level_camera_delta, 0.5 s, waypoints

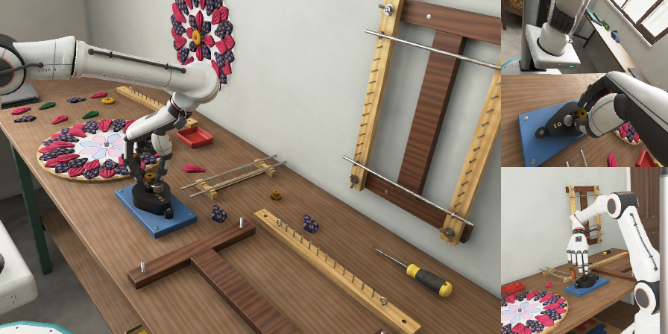R -233 621 1004, 0 100 1, -99 0 16, 28, tips 22 40 177, 34 90 178, 8 91 178, -14 57 94, -30 56 84. Base. Camera 1524, 3 50 86, 100 -5 0

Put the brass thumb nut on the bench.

R500500500500500500479t500508498i499489499m500491498r500500499l500500499 B500500500
